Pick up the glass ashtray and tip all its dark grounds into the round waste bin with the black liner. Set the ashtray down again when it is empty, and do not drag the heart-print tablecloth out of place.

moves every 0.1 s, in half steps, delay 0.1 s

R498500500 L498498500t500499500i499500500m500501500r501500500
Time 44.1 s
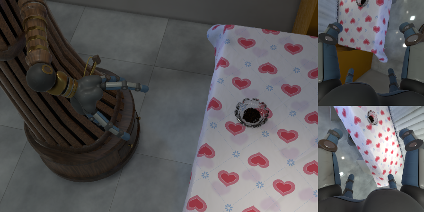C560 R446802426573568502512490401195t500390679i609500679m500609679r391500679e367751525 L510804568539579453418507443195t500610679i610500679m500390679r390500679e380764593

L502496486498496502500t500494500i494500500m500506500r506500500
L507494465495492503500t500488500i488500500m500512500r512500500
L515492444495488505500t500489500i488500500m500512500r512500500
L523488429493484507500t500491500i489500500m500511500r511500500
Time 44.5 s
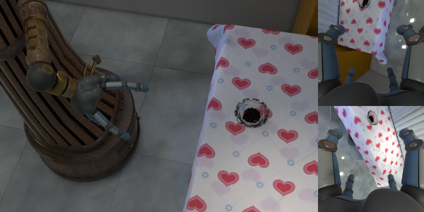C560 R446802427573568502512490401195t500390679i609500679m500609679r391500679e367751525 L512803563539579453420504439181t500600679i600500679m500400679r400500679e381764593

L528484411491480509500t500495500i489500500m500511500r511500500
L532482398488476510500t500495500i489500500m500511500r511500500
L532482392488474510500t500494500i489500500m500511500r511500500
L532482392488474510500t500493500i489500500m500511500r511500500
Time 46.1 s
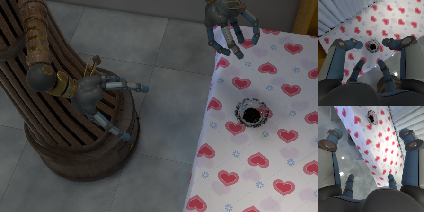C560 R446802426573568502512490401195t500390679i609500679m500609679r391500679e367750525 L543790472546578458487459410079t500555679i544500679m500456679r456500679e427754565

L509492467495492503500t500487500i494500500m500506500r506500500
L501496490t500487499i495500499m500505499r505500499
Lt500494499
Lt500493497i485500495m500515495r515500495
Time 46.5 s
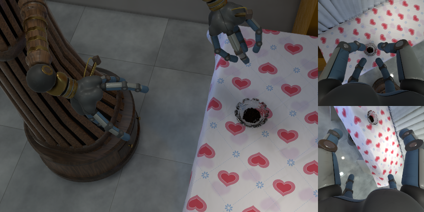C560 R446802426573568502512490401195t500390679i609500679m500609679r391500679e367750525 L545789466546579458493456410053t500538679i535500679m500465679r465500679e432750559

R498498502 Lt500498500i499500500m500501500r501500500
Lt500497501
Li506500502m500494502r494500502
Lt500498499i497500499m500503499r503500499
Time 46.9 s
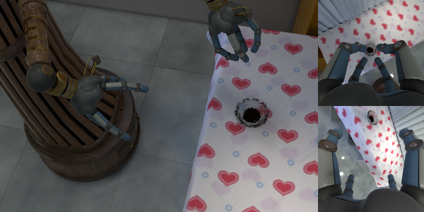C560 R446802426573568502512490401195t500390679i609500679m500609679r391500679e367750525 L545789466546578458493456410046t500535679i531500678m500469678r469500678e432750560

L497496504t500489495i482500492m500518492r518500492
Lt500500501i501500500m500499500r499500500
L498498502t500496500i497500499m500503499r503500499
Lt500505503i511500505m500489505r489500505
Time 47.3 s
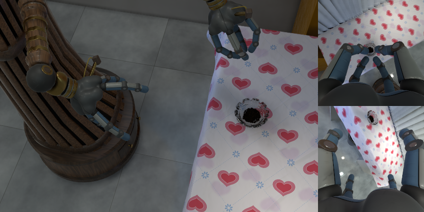C560 R446802426573568502512490401195t500390679i609500679m500609679r391500679e367750525 L545789466546578458493456410035t500530677i525500676m500475675r475500675e431751560

Lt500502501
R498504502 L498502502t500503501i506500502m500494502r494500502
R498512502e500514498 L498512502e502512498
R498520502e500528498 L498522502e502524498
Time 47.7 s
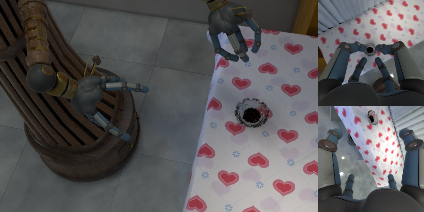C560 R446803426573568502512490401195t500390679i609500679m500609679r391500679e367750525 L545789466546578458493456410044t500532679i532500679m500468679r468500679e431750560

R498528502e500536498 L498528502e504532499
R500536502e500538498 L500534502e504536499
R498544502e500542498 L498542502e502540498
R498550500e501544496 L498550502e500542498
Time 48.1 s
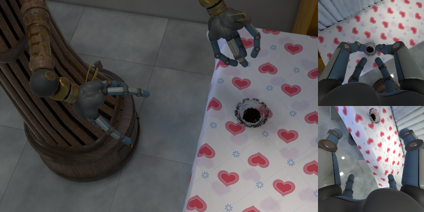C560 R446810426573568502512490401195t500390679i609500679m500609679r391500679e367757525 L545796466546578458493456410045t500533679i533500679m500468679r467500679e432757560

R498548500e501544496 L498548502e502540498
R498542502e500542498 L498542502e502540500
R498540502e500542498 L498538502e502540498
R498540502e500542498 L498540502e502540498
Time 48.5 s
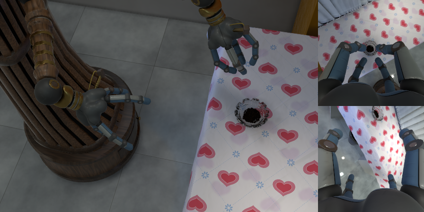C560 R446820426573568502512490401195t500390679i609500679m500609679r391500679e367767525 L545807466546578458493456410045t500533679i533500679m500467679r467500679e431767560

R498536502e500542498 L498536502e504538499
R498538502e500542498 L498536502e504538499
R498540502e500542498 L498540502e502538498
R498538502e500542498 L498540502e502538498
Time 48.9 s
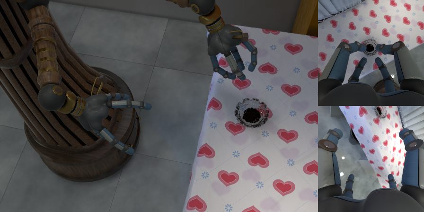C560 R446831426573568502512490401195t500390679i609500679m500609679r391500679e367776525 L545817466546578458493456410045t500533679i533500679m500467679r467500679e431776560

R498536502e500542498 L498536502e504538499
R500540502e500542498 L500538502e504538499
R500538500e500542498 L500538502e502538498
R498538500e500542498 L498538502e502538498
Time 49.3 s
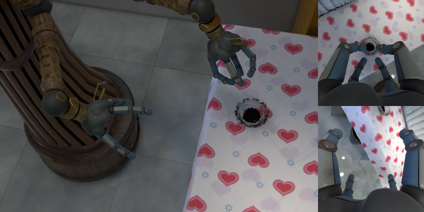C560 R446840426573568502512490401195t500390679i609500679m500609679r391500679e367785525 L545826466546578458493456410045t500533679i533500679m500467679r467500679e431785560

R498538502e500542498 L498536502e502538498
R498540502e500542498 L498538502e502540498
R498540502e500542498 L498540500e502540498
R498540502e500542498 L498540502e502540498
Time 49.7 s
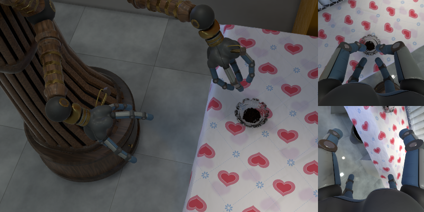C560 R446849426573568502512490401195t500390679i609500679m500609679r391500679e367794525 L545835466546578458493456410045t500533679i533500679m500467679r467500679e431794560

R498538502e500542498 L498538502e504540499
R498538500e500542498 L498538502e504540501
R500538500e500542498 L500538502e502538498
R500538502e500540498 L500536502e502538498
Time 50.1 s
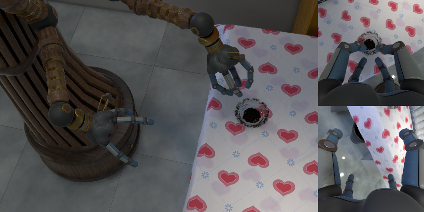C560 R446858426573568502512490401195t500390679i609500679m500609679r391500679e367803525 L545844466546578458493456410045t500533679i533500679m500467679r467500679e431803560

R498538502e500540498 L498536500e502538498
R498538502e500540498 L498538502e502538498
R498536502e500540498 L498536502e502538498
R498530502e500540498 L498530502e504538499
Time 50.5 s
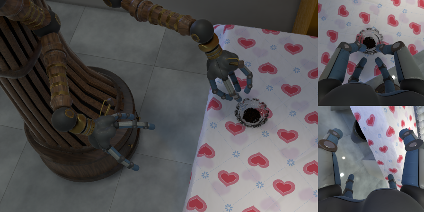C560 R446866426573568502512490401195t500390679i609500679m500609679r391500679e367812525 L545853466546578458493456410045t500533679i533500679m500467679r467500679e431812560

R498522500e502536498 L498520500e504532499
R500512500e502522498 L500512502e504518499
R500504502 L500504502
hold
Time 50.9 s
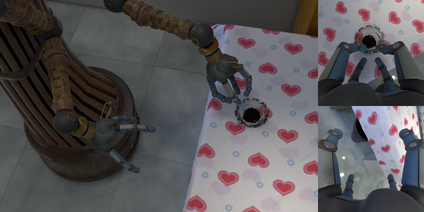C560 R446871426573568502512490401195t500390679i609500679m500609679r391500679e367819525 L545857466546578458493456410045t500533679i533500679m500467679r467500679e432819560

hold
hold
L492506513
L489516521
L499534510
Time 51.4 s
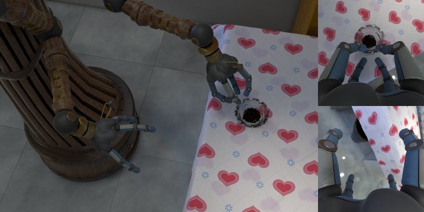C560 R446871426573568502512490401195t500390679i609500679m500609679r391500679e367819525 L544858467546578458493456410045t500533679i533500679m500467679r467500679e431819560

L511548492
L517550484
L517538482
L512528486
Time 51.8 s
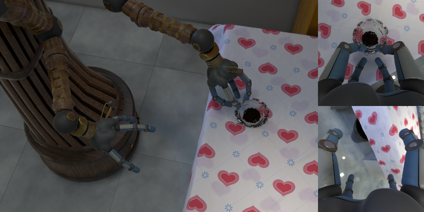C560 R446871426573568502512490401195t500390679i609500679m500609679r391500679e367819525 L545866467546578458493456410045t500533679i533500679m500467679r467500679e431819560

L507520493
L504508499
hold
hold
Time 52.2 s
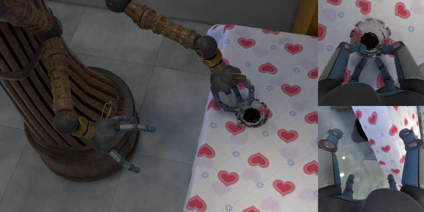C560 R446871426573568502512490401195t500390679i609500679m500609679r391500679e367819525 L548872464546578458493456410045t500533679i533500679m500467679r467500679e434817558

Lt500497500i498500500m500502500r502500500
Lt500495500i495500500m500505500r505500500
Lt500495500
Lt500495500i495500500m500505500r505500500
Lt500495500i495500500m500505500r505500500
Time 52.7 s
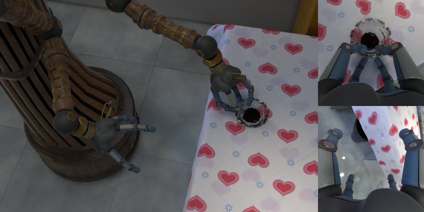C560 R446871426573568502512490401195t500390679i609500679m500609679r391500679e367819525 L549872464546578458493456410038t500528679i529500679m500471679r471500679e434817558

Lt500495500i495500500m500505500r505500500
Lt500495500i495500500m500505500r505500500
Lt500495500i495500500m500505500r505500500
Lt500495500i495500500m500501500r505500500
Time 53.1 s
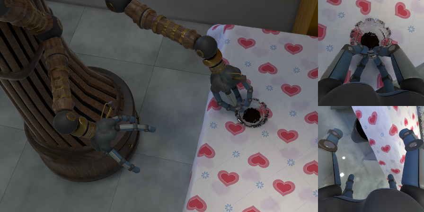C560 R446871426573568502512490401195t500390679i609500679m500609679r391500679e367819525 L549872464546578458493456410028t500523679i524500679m500476679r476500679e434817558

Lt500499500i494500500r501500500
Li494500499m500500499r500500499
Lt500501499i493500499
Li493499499
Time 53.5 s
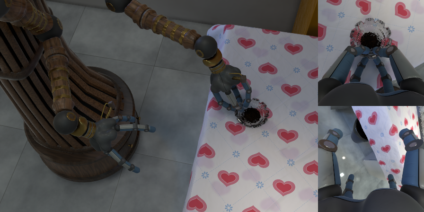C560 R446871426573568502512490401195t500390679i609500679m500609679r391500679e367819525 L549872464546578458493456410024t500520679i519501680m500476679r477499680e434817558

hold
Li493499499
Li492499499
Lt500495497i490499494m501508496r508501496
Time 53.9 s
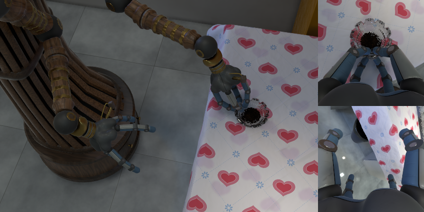C560 R446871426573568502512490401195t500390679i609500679m500609679r391500679e367819525 L549872464546578458493456410025t500521679i515501680m499476679r477499679e434817558

Lt500484492i475499483m501524487r524501487
Lt500476484i463499469m501537475r537500474
Lt500475483i461498466m501539471r540500470
Lt500477484i462497468m502537473r539500471
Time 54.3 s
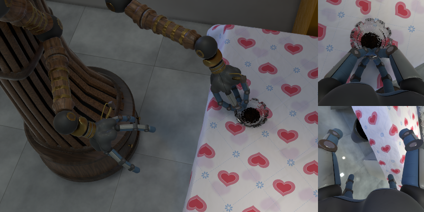C560 R446871426573568502512490401195t500390679i609500679m500609679r391500679e367819525 L548873464546579458493456410016t500516676i510503678m498480677r479500678e434817558

Lm504534475r538503473
Li463495469r536506474
Lr536507474
Lm505534475r536508474
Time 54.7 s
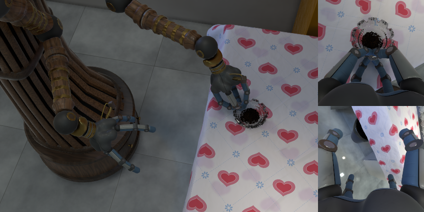C560 R446871426573568502512490401195t500390679i609500679m500609679r391500679e367819525 L549873464545579459493457410012t500514675i510504677m496483676r481495677e434817558

hold
Li463494469m506533475r536509474
L498492500
Lr536510474
L498492502
Li463493468m507533475
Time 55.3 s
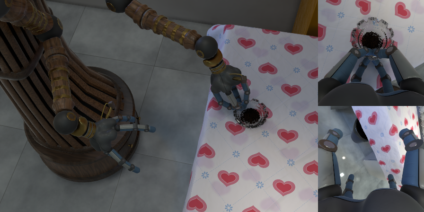C560 R446871426573568502512490401195t500390679i609500679m500609679r391500679e367819525 L549872464545579459493457410012t500514675i510504677m496483676r481496677e434817558

Lr536511474
hold
L498490502m508533475r536512474
L498478502i462492468
L493462503r536513474
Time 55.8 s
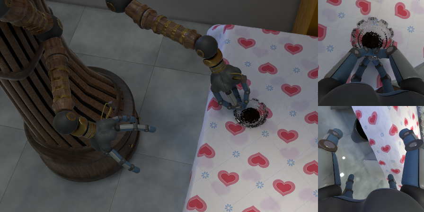C560 R446871426573568502512490401195t500390679i609500679m500609679r391500679e367819525 L549871464545579459493457410012t500514675i510504677m497483676r481496677e434817558

L485444504
L469442505i462491468
L442450507m509533476r535514474
L418466510498502500500
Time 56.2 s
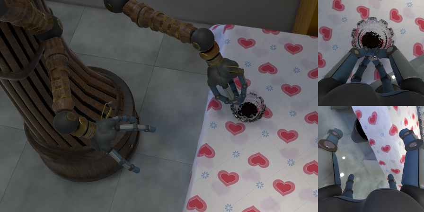C560 R446871426573568502512490401195t500390679i609500679m500609679r391500679e367819525 L544861465546579459493457410012t500514675i509504677m496483676r481496677e432818559

L401482511498504498500i462490468
L397494513498506498500r535515474
L395498513498506500500
L397498513498504500500m510532476
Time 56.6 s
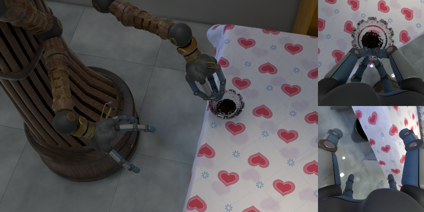C560 R446871426573568502512490401195t500390679i609500679m500609679r391500679e367819525 L525858467545578457490457410012t500514675i509504677m496483676r481496677e418825566

L395500514498506500500i462489467r535516474
L395498514498506500500
L393498512500504500500
L399498511500504500500m511532476r534517474
